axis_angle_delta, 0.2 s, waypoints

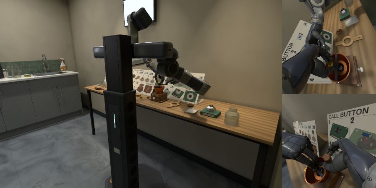R 594 45 183, -23 84 -50, 97 26 -1, 30, tips 15 24 124, 23 70 126, 6 69 125, -10 40 66, -21 39 59. L 547 108 183, 0 0 -100, -28 96 0, 17, tips 15 -31 124, 24 -64 125, 6 -61 125, -10 -41 58, -22 -40 53. Base. Camera -741 -614 473, 78 57 -27, 59 -81 -3

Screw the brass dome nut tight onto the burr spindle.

right position: 0.1 0.1 0.1; rotation: 0.82 -0.57 0.02 0.4; gripper: 2.9; thumb: 0.0 0.1 0.0; index: 0.0 0.0 0.1; middle: 0.0 0.0 0.0; ring: 0.0 0.0 0.1; little: 0.0 0.0 -0.1
left position: 0.0 0.0 0.0; rotation: 0.31 -0.21 -0.93 1.1; gripper: 2.1; thumb: 0.0 0.3 0.0; index: 0.0 -0.3 0.0; middle: 0.0 -0.3 0.0; ring: 0.0 0.0 0.1; little: 0.0 0.1 0.1
base: 0.0 0.0 0.0
